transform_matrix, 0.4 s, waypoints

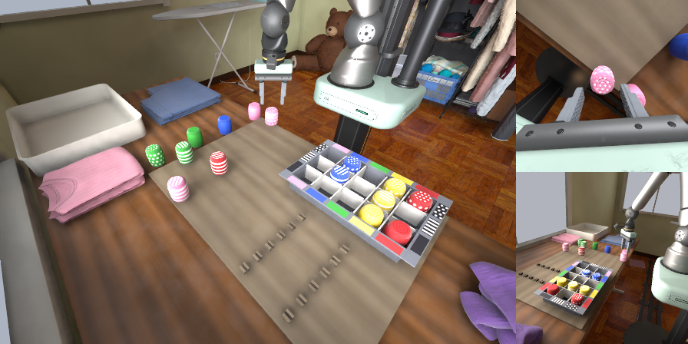R 337 -108 99, 0 0 -100, 71 -71 0, 55. Camera 862 387 450, -49 -53 -69, -73 69 -1
matrix: 0.709 0.705 0.003 0.337 0.705 -0.709 0.003 -0.108 0.004 0.000 -1.000 0.099; gripper: 0.055

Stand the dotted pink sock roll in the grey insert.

matrix: 0.710 0.705 0.002 0.337 0.705 -0.710 0.002 -0.108 0.003 0.000 -1.000 0.067
